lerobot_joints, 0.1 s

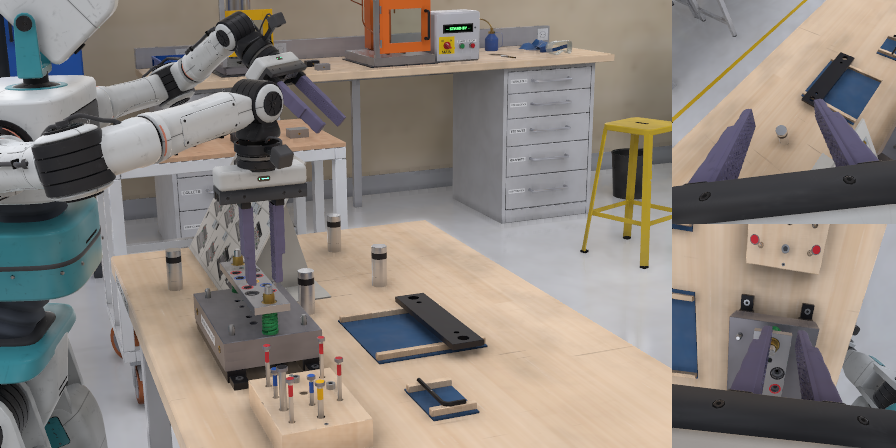R joints 105 53 -94 102 -79 96 -59, 455 -265 172, 0 1 -100, -95 -31 0, 29. L joints 93 61 -65 114 81 -69 -153, 555 192 322, 67 -37 -64, -48 -88 0, 72. Torso joints 376. Base. Camera 557 -1681 636, 0 96 -27, 100 -1 -3
{"right_j1.pos": 105.4, "right_j2.pos": 53.3, "right_j3.pos": -93.8, "right_j4.pos": 101.8, "right_j5.pos": -78.9, "right_j6.pos": 96.2, "right_j7.pos": -59.2, "right_grip.pos": 22, "left_j1.pos": 93.3, "left_j2.pos": 60.9, "left_j3.pos": -65.0, "left_j4.pos": 114.2, "left_j5.pos": 81.2, "left_j6.pos": -69.3, "left_j7.pos": -152.7, "left_grip.pos": 56, "t1.pos": 376.3, "forward.pos": 0.0, "left.pos": 0.0, "turn_left.pos": 0.0}

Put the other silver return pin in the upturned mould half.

{"right_j1.pos": 105.0, "right_j2.pos": 58.1, "right_j3.pos": -93.6, "right_j4.pos": 98.5, "right_j5.pos": -80.7, "right_j6.pos": 97.8, "right_j7.pos": -67.1, "right_grip.pos": 22, "left_j1.pos": 93.3, "left_j2.pos": 60.8, "left_j3.pos": -65.0, "left_j4.pos": 114.2, "left_j5.pos": 81.1, "left_j6.pos": -69.4, "left_j7.pos": -152.7, "left_grip.pos": 56, "t1.pos": 376.3, "forward.pos": 0.0, "left.pos": 0.1, "turn_left.pos": 0.0}
